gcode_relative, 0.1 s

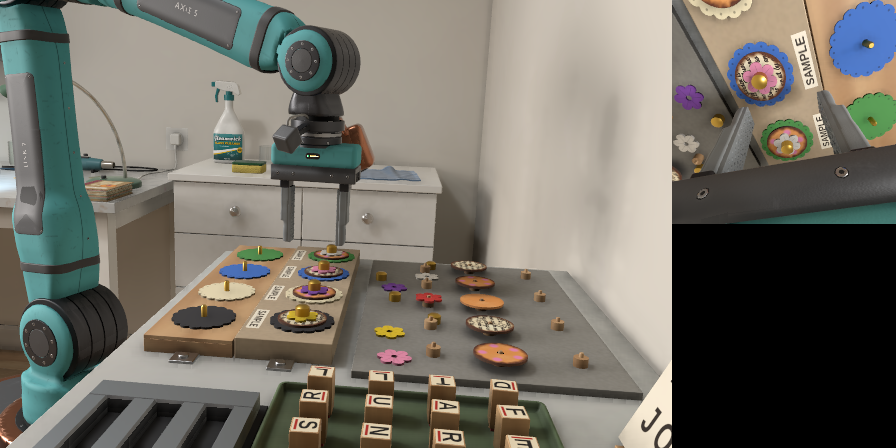R 523 -50 70, -1 1 -100, -98 -18 0, 60. Camera 847 -838 264, -34 92 -21, 93 36 3

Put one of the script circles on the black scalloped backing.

G91 G1 X22.6 Y-9.4 Z0.0 A0.0 B0.1 C-0.8 S59.8
